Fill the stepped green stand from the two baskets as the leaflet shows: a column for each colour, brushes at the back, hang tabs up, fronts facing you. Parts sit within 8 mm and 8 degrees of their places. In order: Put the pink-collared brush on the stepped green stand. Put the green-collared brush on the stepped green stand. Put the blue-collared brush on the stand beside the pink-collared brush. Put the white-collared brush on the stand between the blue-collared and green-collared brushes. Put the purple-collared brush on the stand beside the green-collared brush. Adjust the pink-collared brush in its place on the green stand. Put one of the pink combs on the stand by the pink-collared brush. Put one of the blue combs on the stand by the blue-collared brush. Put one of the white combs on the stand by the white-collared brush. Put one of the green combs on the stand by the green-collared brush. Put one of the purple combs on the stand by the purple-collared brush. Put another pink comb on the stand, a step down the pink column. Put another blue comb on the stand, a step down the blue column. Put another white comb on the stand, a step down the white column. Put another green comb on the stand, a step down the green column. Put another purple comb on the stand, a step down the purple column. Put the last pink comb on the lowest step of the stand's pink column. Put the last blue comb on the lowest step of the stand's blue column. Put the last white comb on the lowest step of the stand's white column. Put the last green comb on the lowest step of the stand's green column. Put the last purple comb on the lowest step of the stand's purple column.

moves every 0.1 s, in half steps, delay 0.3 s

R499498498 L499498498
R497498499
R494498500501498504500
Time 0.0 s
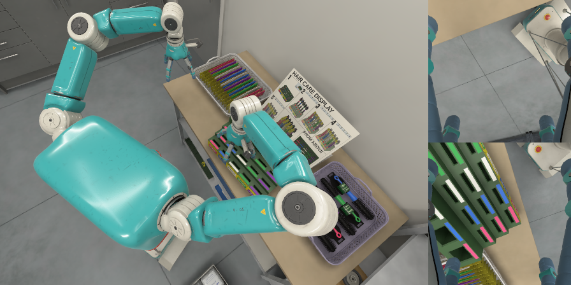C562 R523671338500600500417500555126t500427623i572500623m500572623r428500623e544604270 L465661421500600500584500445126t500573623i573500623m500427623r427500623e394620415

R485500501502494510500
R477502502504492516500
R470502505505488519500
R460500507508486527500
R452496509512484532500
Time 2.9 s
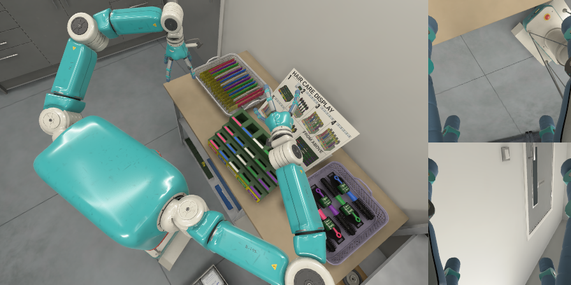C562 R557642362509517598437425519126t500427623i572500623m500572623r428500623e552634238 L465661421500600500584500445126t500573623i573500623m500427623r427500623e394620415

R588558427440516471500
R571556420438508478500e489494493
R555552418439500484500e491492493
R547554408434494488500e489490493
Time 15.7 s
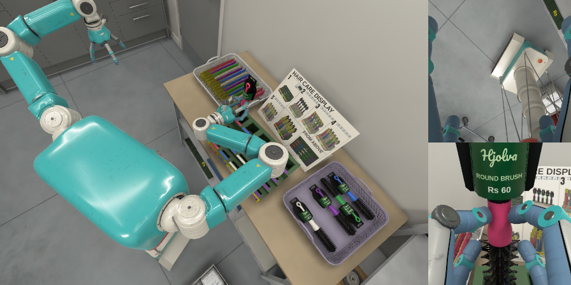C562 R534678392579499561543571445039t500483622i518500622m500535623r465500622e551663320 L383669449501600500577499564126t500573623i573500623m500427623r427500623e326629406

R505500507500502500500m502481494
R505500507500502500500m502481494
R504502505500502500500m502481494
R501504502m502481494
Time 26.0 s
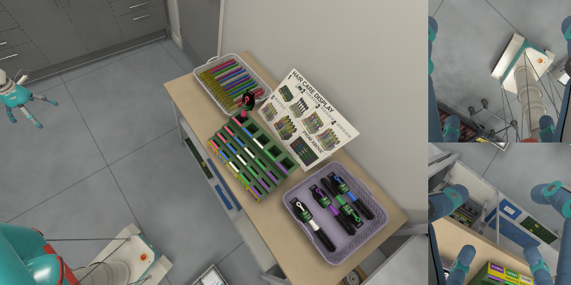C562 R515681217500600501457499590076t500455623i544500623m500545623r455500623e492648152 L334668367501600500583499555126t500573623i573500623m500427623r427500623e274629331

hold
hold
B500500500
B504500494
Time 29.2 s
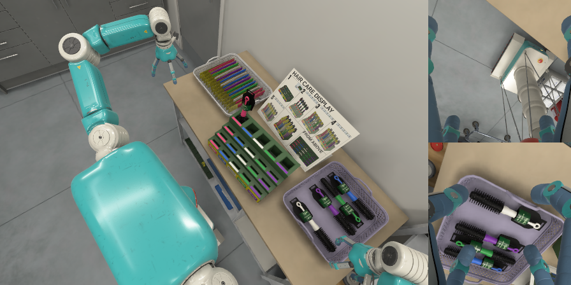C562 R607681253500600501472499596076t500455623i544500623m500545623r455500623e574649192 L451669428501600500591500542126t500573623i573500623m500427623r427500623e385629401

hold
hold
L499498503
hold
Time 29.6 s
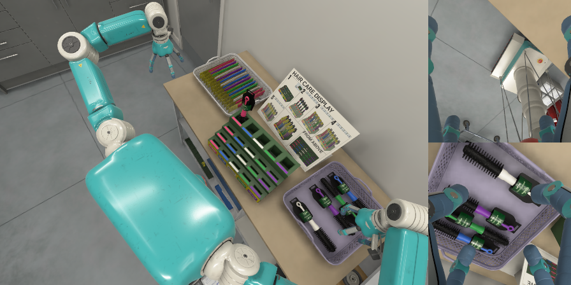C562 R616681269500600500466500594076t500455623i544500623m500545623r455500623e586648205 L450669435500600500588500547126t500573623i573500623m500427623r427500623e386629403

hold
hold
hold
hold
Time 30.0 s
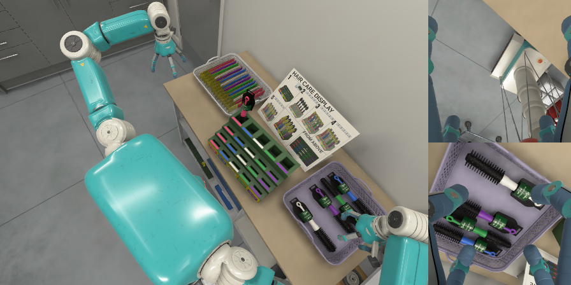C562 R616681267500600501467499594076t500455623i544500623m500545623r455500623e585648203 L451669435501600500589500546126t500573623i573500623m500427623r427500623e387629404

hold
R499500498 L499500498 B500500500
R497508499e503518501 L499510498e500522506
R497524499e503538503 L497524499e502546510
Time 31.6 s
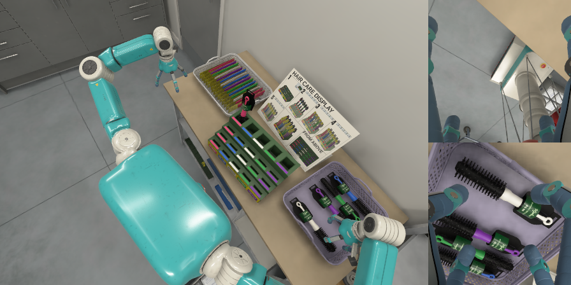C562 R615704266500600501467499594076t500455623i544500623m500545623r455500623e586673204 L451692434500600500589500546126t500573623i573500623m500427623r427500623e387658408

Le501518504
hold
hold
hold
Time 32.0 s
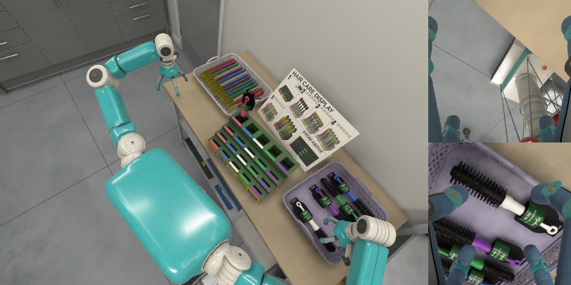C562 R615710266500600501467499594076t500455623i544500623m500545623r455500623e587682204 L451698434500600500589500546126t500573623i573500623m500427623r427500623e388669409

R508502510501514497500t500502500i498500500m500498500r502500500e502496506
R520502520503530497500t500503500i495500500m500495500r505500500e508496516
R533504532505548496500t500508499i488500499m500488499r512500499e512492526
R544508543506562493500t500503500i496500500m500496500r504500500e514490533
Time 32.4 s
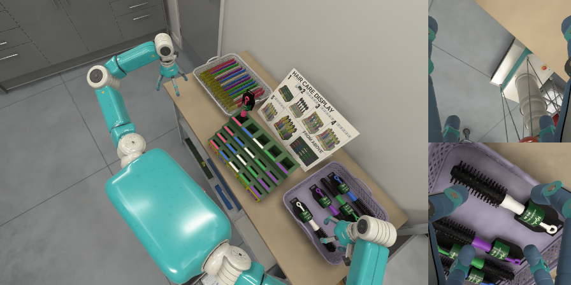C562 R615710266500600501467499594076t500455623i544500623m500545623r455500623e587682204 L451697434500600500589500546126t500573623i573500623m500427623r427500623e388669409

R551508549508570493500t500499500i502500500m500502500r498500500e521504545
R554506552512576493500e524514553
R556508554513578495500e521518556
R556508554513580495500e518516555
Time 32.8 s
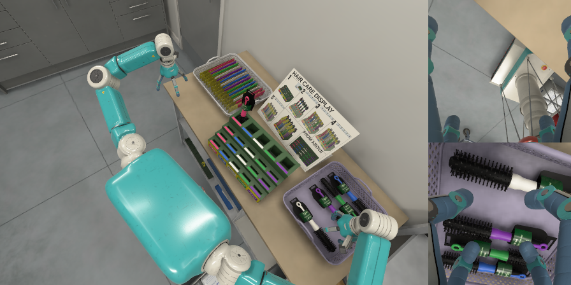C562 R622711273504600503500497600062t500461623i537500623m500537623r463500623e589681210 L451698434500600500589500546126t500573623i573500623m500427623r427500623e388669409

R555508556515580494500
R556506554518578496500
R556508554518578497500
R554508554520578497500
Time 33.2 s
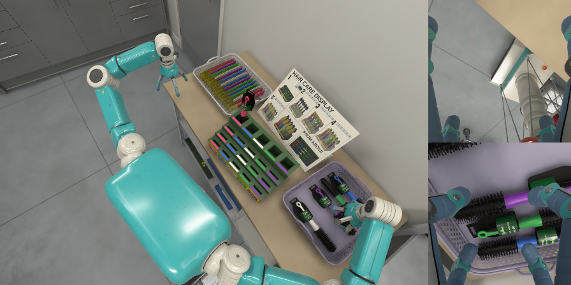C562 R635713284510599507554488583070t500458623i542500623m500542623r458500623e594684222 L451698434500600500589500546126t500573623i573500623m500427623r427500623e388669409

R554508554521576499500
R556508552523574498500
R551514549522568500500
R543518541520560501500
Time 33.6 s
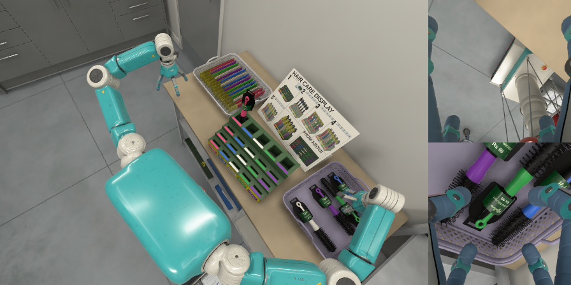C562 R647716297518598511590479537070t500458623i542500623m500542623r458500623e597687235 L451698434500600500589500546126t500573623i573500623m500427623r427500623e388668409

R529526527513540500500
R517530511508522499500
R507520502
R502504499
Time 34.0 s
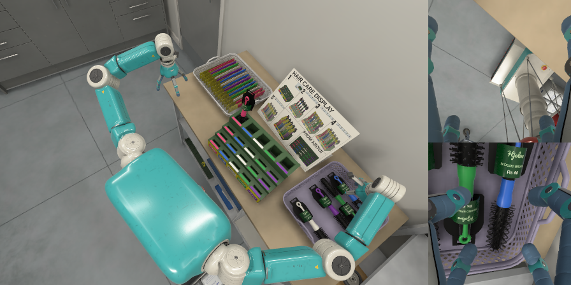C562 R659719307524596515596478485070t500458623i542500623m500542623r458500623e597688249 L451698434500600500589500546126t500573623i573500623m500427623r427500623e388668409

hold
hold
R497496497495484498500t500497500i503500500m500503500r497500500
R494494496488464496500
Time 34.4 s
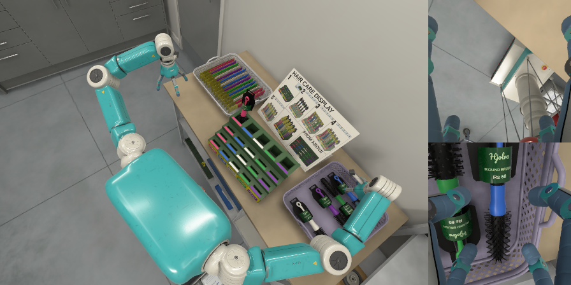C562 R661724309526595516594478475070t500458623i542500623m500542623r458500623e597691251 L451698434500600500589500546126t500573623i573500623m500427623r427500623e388668409

R492490496482440496500r498500500
R492490495477422496500
R492490495474410495500
R489490493474404495500
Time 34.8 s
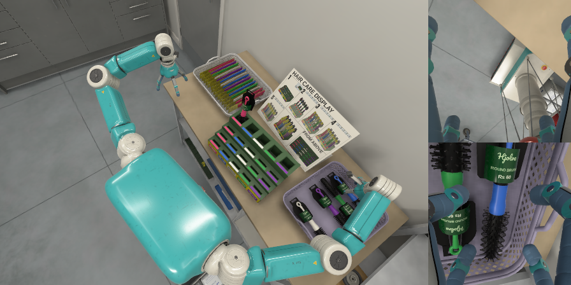C562 R660723308525596515597476494075t500456623i544500623m500544623r456500623e597690251 L451698434500600500589500546126t500573623i573500623m500427623r427500623e388668409

R489490493474402495500
R489488493477400496500
R489488493478398498500
R489488493480398499500
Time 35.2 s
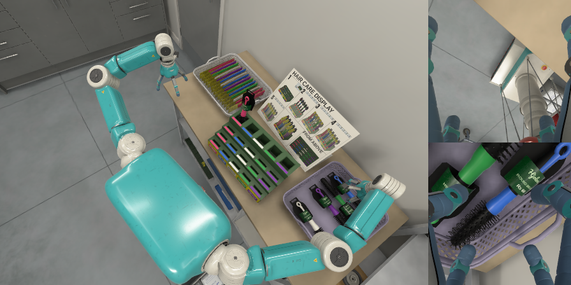C562 R658722307519598511577478560076t500455623i544500623m500545623r456500623e597688253 L451698434500600500589500546126t500573623i573500623m500427623r427500623e388668409

R489490493481398501500
R489490493483398500500
R490488495485398501500
R491490493485398501500
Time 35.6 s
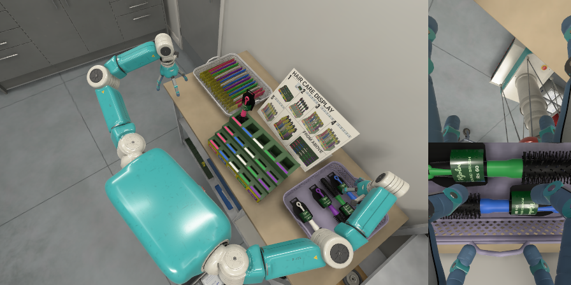C562 R656720306513599508514490599076t500455623i544500623m500545623r456500623e596685256 L451698434500600500589500546126t500573623i573500623m500427623r427500623e388668409

R489490493486398503500
R489490493489398504500
R492496495491406505500
R494506496495420504500
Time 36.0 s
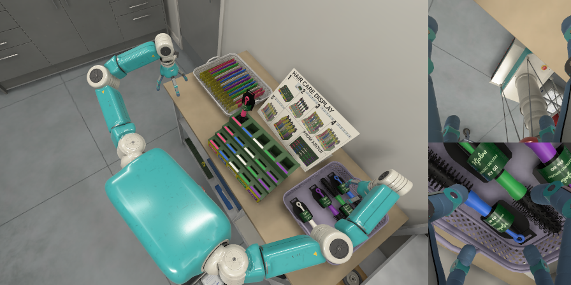C562 R654718305507600504442501582076t500455623i544500623m500545623r456500623e595682259 L451698434500600500589500546126t500573623i573500623m500427623r427500623e388668409

R495522498497444503500
R497530497499468503500
R499520498498486501500
R499504498500496500500
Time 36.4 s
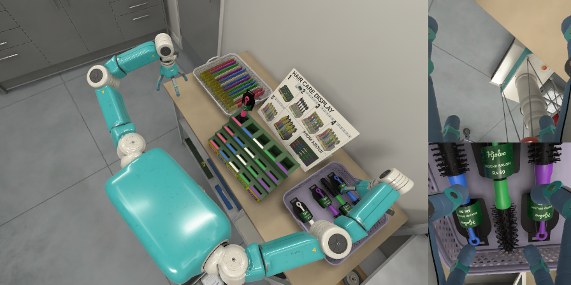C562 R652719304501600501405501530076t500455623i544500623m500545623r456500623e594681262 L451698434500600500589500546126t500573623i573500623m500427623r427500623e388668409

hold
hold
R497514503500502500500e500504496
R495532510
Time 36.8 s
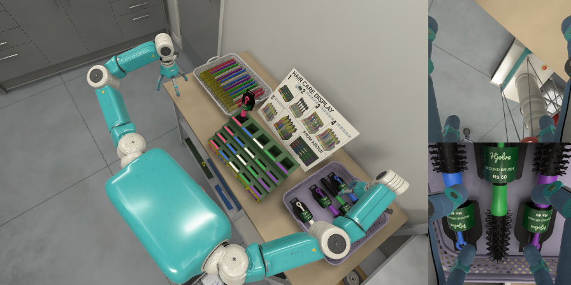C562 R652723304500600500402500521076t500455623i544500623m500545623r456500623e595684262 L451698434500600500589500546126t500573623i573500623m500427623r427500623e388668409

R495546510500504500500
R495552508
R497548503500502500500
R498538501t500504500i496500500m500496500r504500500
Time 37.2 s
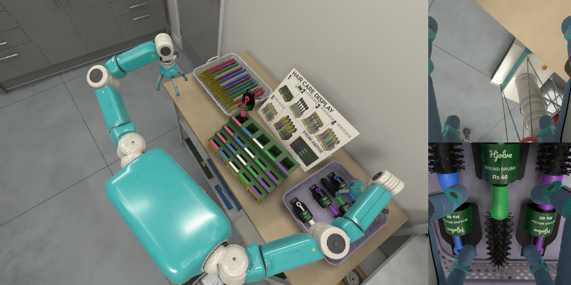C562 R652728305500600500402500522076t500455623i544500623m500545623r456500623e595685261 L451698434500600500589500546126t500573623i573500623m500427623r427500623e388668409

R498530501t500505500i495500500m500495500r505500500
R498522501t500505500i495500500m500495500r505500500
R499510498t500505500i495500500m500495500r505500500
Rt500505500i495500500m500495500r505500500
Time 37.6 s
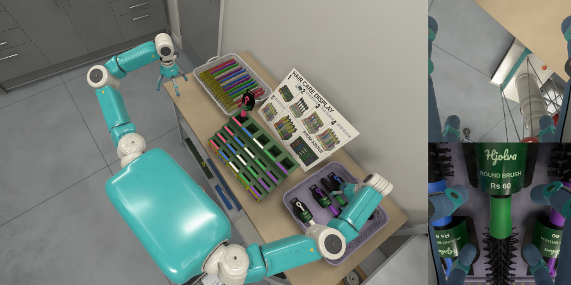C562 R651738306500600500403500523073t500457623i543500623m500543623r457500623e595691261 L451698434500600500589500546126t500573623i573500623m500427623r427500623e388668409

R499498498t500505500i495500500m500495500r505500500
Rt500505500i495500500m500498500r505500500
Rt500505500i495500500m500501500r499500500
Rt500505500i495500500r499500500
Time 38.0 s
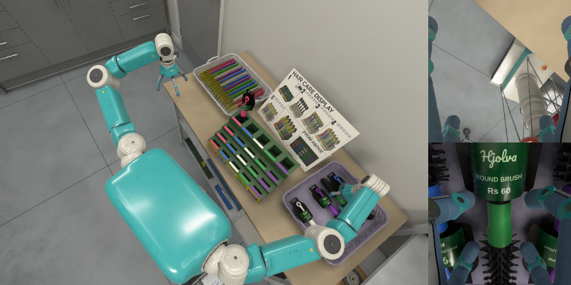C562 R651741306500600500403500523062t500463623i537500623m500538623r462500623e595692260 L451698434500600500589500546126t500573623i573500623m500427623r427500623e388668409

Rt500505500i495500500
Rt500505500i495500500
Rt500505500i495500500
Rt500505500i495500500
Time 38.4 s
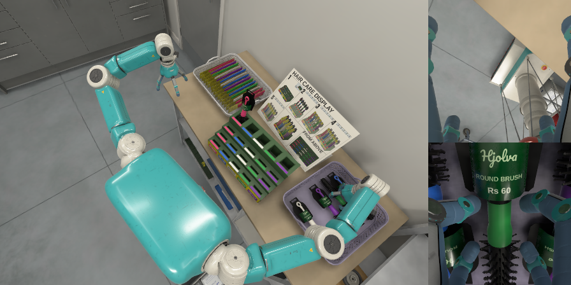C562 R651741306500600500403500523056t500469623i532500623m500539623r462500623e595692260 L451698434500600500589500546126t500573623i573500623m500427623r427500623e388668409

Rt500505500i495500500
Rt500505500i495500500
Rt500505500i495500500
Rt500505500i495500500
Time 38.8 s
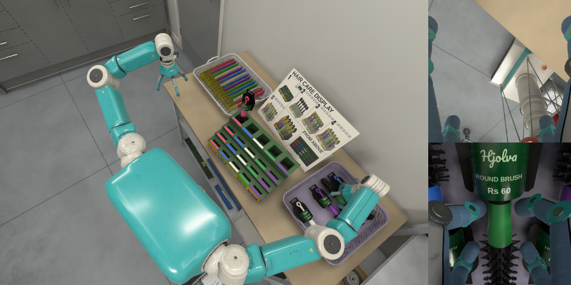C562 R651741306500600500403500523050t500475623i526500623m500539623r462500623e595693260 L451698434500600500589500546126t500573623i573500623m500427623r427500623e388668409

Rt500505500i495500500
Rt500502499i497500499m500496500r504500500
Rt500507496i490500495m500487497r512500497
Rt500512494i483500491m500480495r519500495
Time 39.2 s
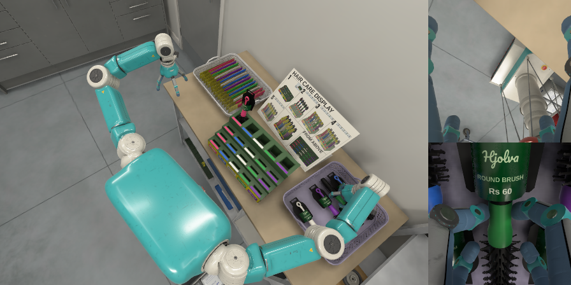C562 R651741306500600500403500523046t500480624i522500623m500539623r462500623e595693260 L451698434500600500589500546126t500573623i573500623m500427623r427500623e388668409

Rt500514493i481500490m500479494r520500494
R499494498t500511494i484500492
R499476498
R497450499
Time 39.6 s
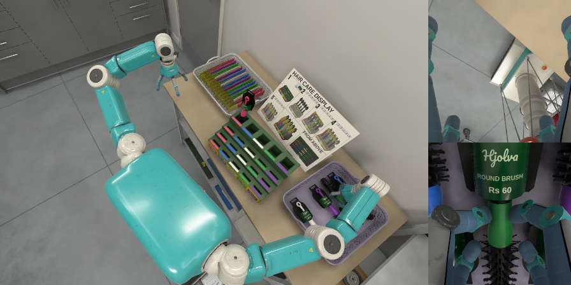C562 R651741306500600500403500523040t500483622i519500622m500536623r465500623e595692260 L451698434500600500589500546126t500573623i573500623m500427623r427500623e388668409

R496422500t500510495
R492402501503496497500
R479386506505488492500
R464380511510482486500e506454453
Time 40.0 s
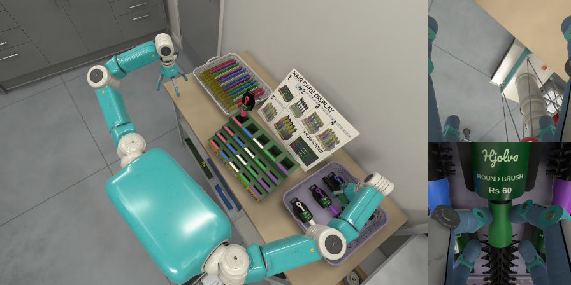C562 R651734306500600500403500523039t500483622i519500622m500536623r465500623e595690260 L451698434500600500589500546126t500573623i573500623m500427623r427500623e388668409

R448396520513474478500
R434420523515466473500
R423438529517460466500
R414448532517456460500
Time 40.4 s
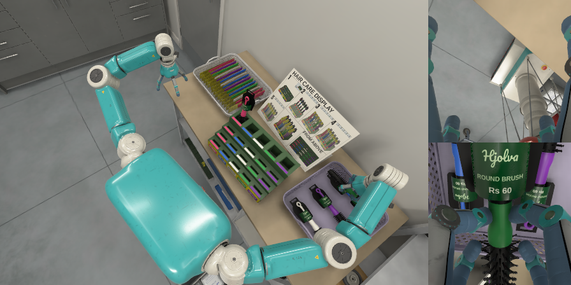C562 R646711309508599506401508514039t500483622i519500622m500536623r465500623e596681255 L451698434500600500589500546126t500573623i573500623m500427623r427500623e388669409

R406454535515454456500
R404456536512454453500
R405456538509456450500
R406456539506458447500
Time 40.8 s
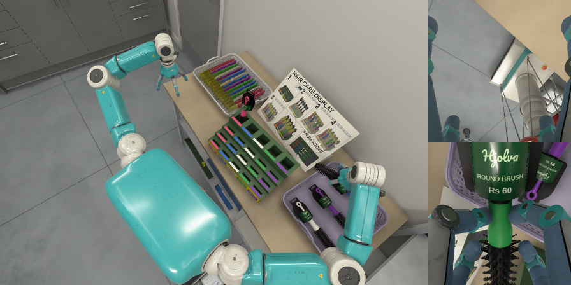C562 R630698316531592523407535486039t500483622i519500622m500536623r465500623e597679241 L451698434500600500589500546126t500573623i573500623m500427623r427500623e388669409

R408456539503462445500
R407458537502466444500
R407458537500468442500
R408458539497472439500
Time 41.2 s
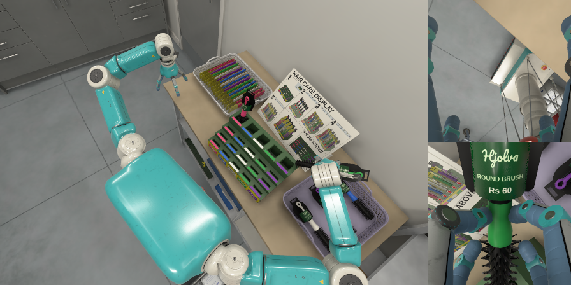C562 R610688325554574541436567463039t500483622i519500622m500536623r465500623e596677237 L451698434500600500589500546126t500573623i573500623m500427623r427500623e388669409

R410458538496476437500
R410458538494478438500
R410456538491482437500
R410458538491488435500
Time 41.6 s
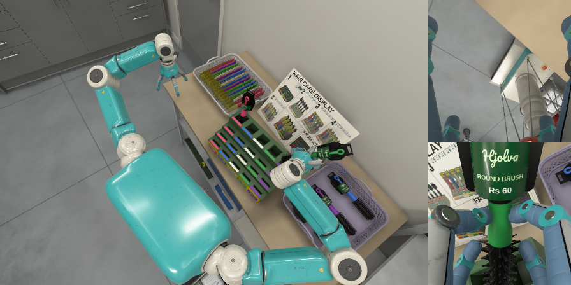C562 R591679334570546554481585452039t500483622i519500622m500536623r465500623e595672247 L451698434500600500589500546126t500573623i573500623m500427623r427500623e388669409

R417478535492492439500
R428504531494496449500t500509496i484501493m501480494r519501494e453460580
R454526519496498467500i484501493m501480494r519501494e459456551
R481538507499500485500i484501493m501480494r519501494e476472526
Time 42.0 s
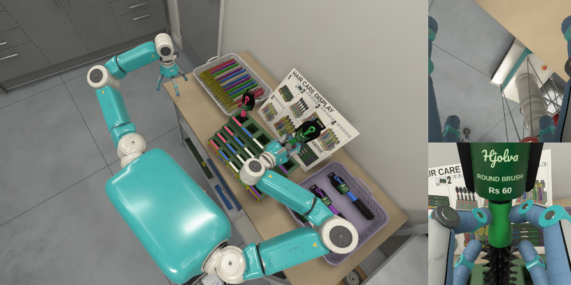C562 R572670343578514561527580446039t500483622i519500622m500536623r465500623e590664265 L451698434500600500589500546126t500573623i573500623m500427623r427500623e388669409

R497532499i485501492m501480494r519501494e493490509
R501514497i485501492m501480494r519501494
Ri485501492m501480494r519501494
Ri485501492m501480494r519501494
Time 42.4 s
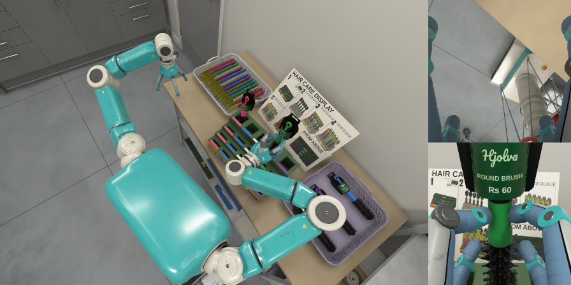C562 R564676347579499562544571445039t500483622i518500622m500536623r465500623e582657277 L451698434500600500589500546126t500573623i573500623m500427623r427500623e388669409

Ri485501492m501480494r519501494
R503498501i485501492m501480494r519501494
R505500502i485501492m501480494r519501494
R508502504499502498500i485501492m501480494r519501494
R508502504i485501492m501480494r519501494
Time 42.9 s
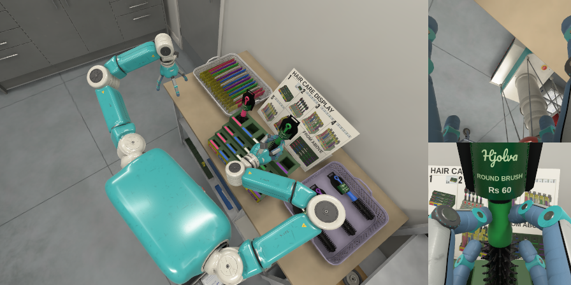C562 R564677347579500562544571445039t500483622i518500622m500536623r465500623e582656278 L451698434500600500589500546126t500573623i573500623m500427623r427500623e388669409

R508500504i485501492m501480494r519501494
R510500503502502499500i485501492m501480494r519501494
R510500503i485501492m501480494r519501494
R508502504500502500500i485501492m501480494r519501494
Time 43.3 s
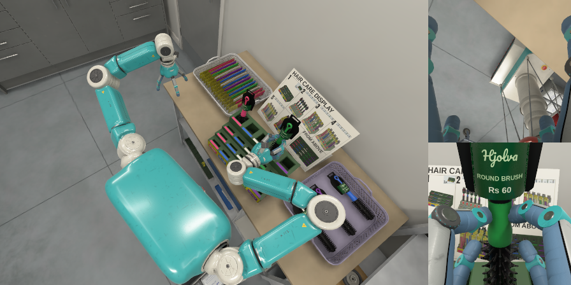C562 R566678348579500561544570444039t500483622i518500622m500536623r465500623e582657278 L451698434500600500589500546126t500573623i573500623m500427623r427500623e388669409

R508502504i485501492m501480494r519501494
R508500504499502498500i485501492m501480494r519501494
R508500504i485501492m501480493r519501494
R508500504i485501492m501480493r519501494
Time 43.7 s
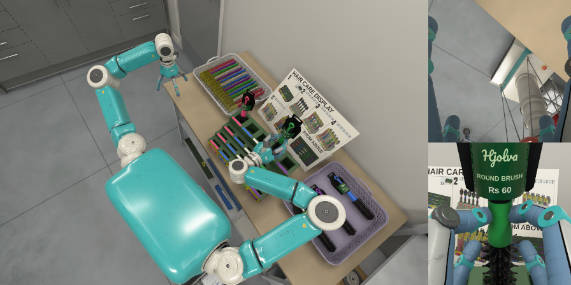C562 R568678349580499560543571444039t500483622i518500622m500536623r465500623e583658277 L451698434500600500589500546126t500573623i573500623m500427623r427500623e388669409

R505504502502502499500t500509496i485502492m501480494r519501494
R502506499i485502492m501481494r519501494
R500506500500500500500i485502492m501481494r519501494
R499506498i485502492m501481494r519501494
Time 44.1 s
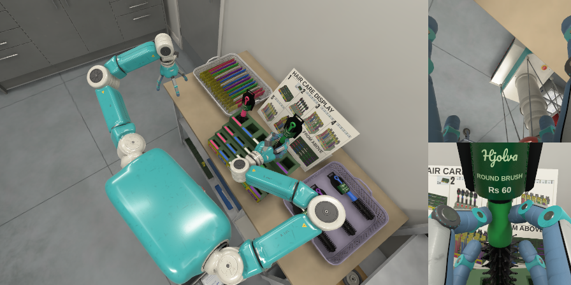C562 R570679350580499559543570443039t500483622i518500622m500536622r465500623e583658277 L451698434500600500589500546126t500573623i573500623m500427623r427500623e388669409

R499508498i485502492m501481494r519501494
R497508499i485502492m501480494r519501494
R497508499i485502492m501480494r519501494
R499508498i485501492m501481494r519501494
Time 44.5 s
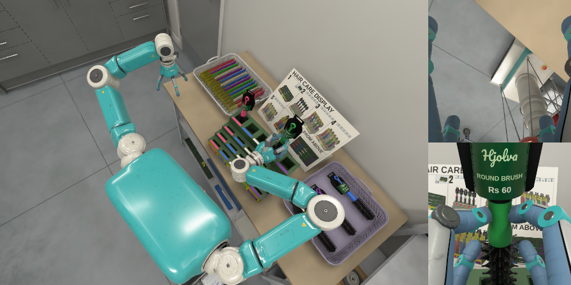C562 R571681350581498559543570443039t500483622i518500622m500536622r465500623e583659278 L451698434500600500589500546126t500573623i573500623m500427623r427500623e388669409

R499506498i485501492m501481494r519501494
R499496498i485501492m501481494r519501494
Ri485501493m501481494r519501494
Ri485501493m501481494r519501494
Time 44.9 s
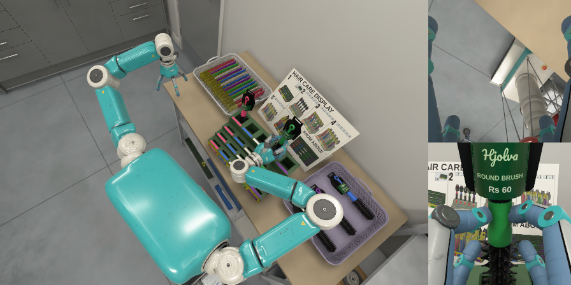C562 R570683350581498559543570444039t500483622i518500622m500535622r465500623e583661278 L451698434500600500589500546126t500573623i573500623m500427623r427500623e388669409

Ri485501493m501481494r519501494
Ri485501493m501481494r519501494
Ri485501493m501481494r519501494
R499498498i485501493m501481494r519501494
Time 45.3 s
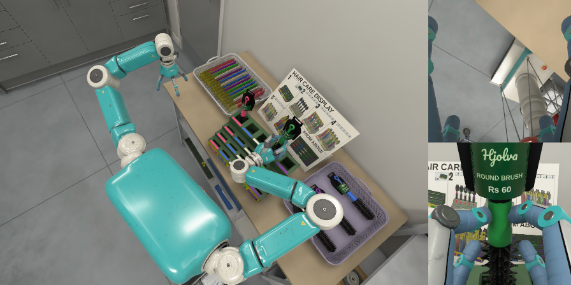C562 R570683350581498559543570443039t500483622i518500622m500535622r465500623e583661278 L451698434500600500589500546126t500573623i573500623m500427623r427500623e388669409

R501502497i485501493m501481494r519501494
R501504497i485501493m501481494r519501494
R501504497500500500500i485501492m501481494r519501494
Ri485501492m501481494r519501494
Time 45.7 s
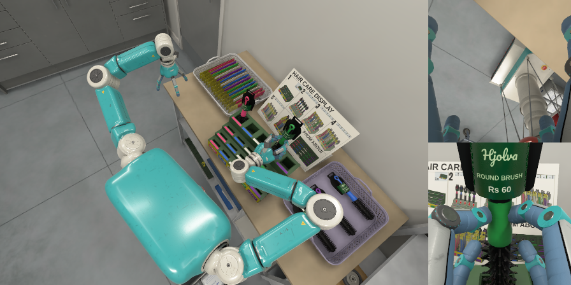C562 R570683350581498559543570443039t500483622i518500622m500535622r465500623e583661278 L451698434500600500589500546126t500573623i573500623m500427623r427500623e388669409

Ri485501492m501481494r519501494
hold
hold
R500502500
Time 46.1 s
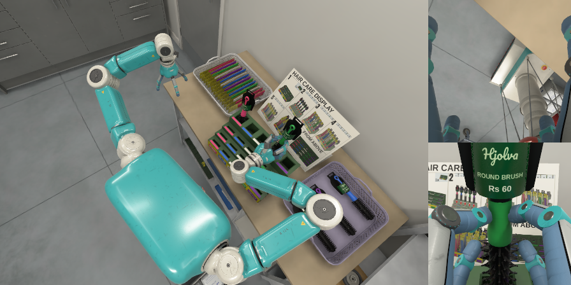C562 R571683350581497559543571444039t500483622i518500622m500535622r465500623e583661278 L451698434500600500589500546126t500573623i573500623m500427623r427500623e388669409

R501502504497502499500
R501502504
R501496504
R501498502
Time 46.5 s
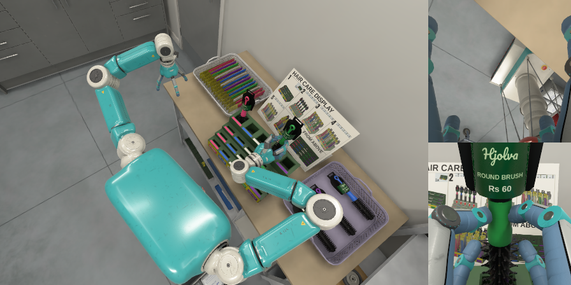C562 R571684350581498559543571444039t500483622i518500622m500535622r465500623e583661279 L451698434500600500589500546126t500573623i573500623m500427623r427500623e388669409

R498502501
R497506499
R499506498
R499504498
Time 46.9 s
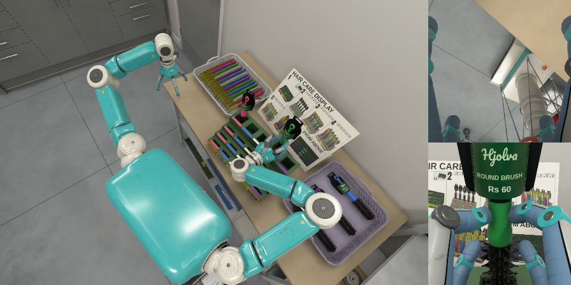C562 R571684351581498558543570443039t500483622i518500622m500535622r465500623e583661279 L451698434500600500589500546126t500573623i573500623m500427623r427500623e388669409

R497504499
hold
R499500498
hold
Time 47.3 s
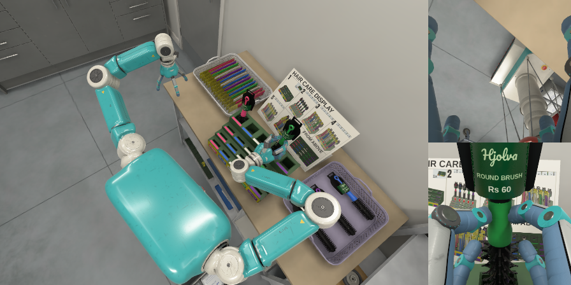C562 R571686351581498558543570443039t500483622i518500622m500535622r465500623e583662280 L451698434500600500589500546126t500573623i573500623m500427623r427500623e388669409

hold
R499516498
R499536498
R498546501
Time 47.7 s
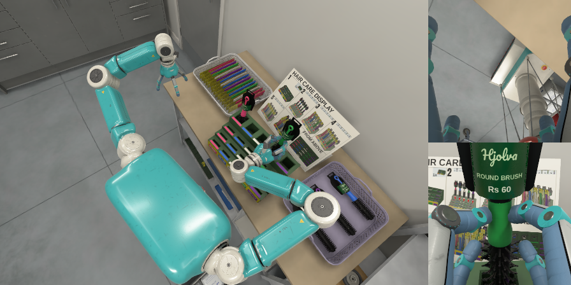C562 R571687351581498558543570443039t500483622i518500622m500535622r465500623e583663280 L451698434500600500589500546126t500573623i573500623m500427623r427500623e388669409

R498546501
R497536499e495514515
R499524498501498502500t500506498i489501495m501485496r515501496e493500509
R499512498t500502499i496500498m500495499r505500499e497498503
